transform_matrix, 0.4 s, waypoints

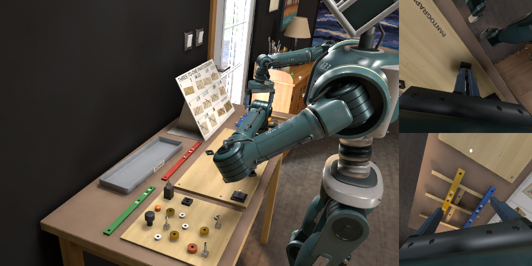R 389 -399 104, 1 0 -100, 76 65 0, 110. L 294 44 48, 1 0 -100, -63 77 0, 5. Base. Camera 102 1058 642, 33 -84 -43, -92 -39 4
right matrix: -0.645 0.764 0.007 0.389 0.764 0.645 -0.001 -0.399 -0.005 0.005 -1.000 0.104; gripper: 0.110
left matrix: -0.775 -0.632 0.007 0.294 -0.632 0.775 0.002 0.044 -0.007 -0.003 -1.000 0.048; gripper: 0.005
base: 0.000 0.000 0.000

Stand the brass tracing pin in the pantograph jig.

left matrix: -0.776 -0.631 0.008 0.293 -0.631 0.776 0.000 0.044 -0.006 -0.005 -1.000 0.045; gripper: 0.000
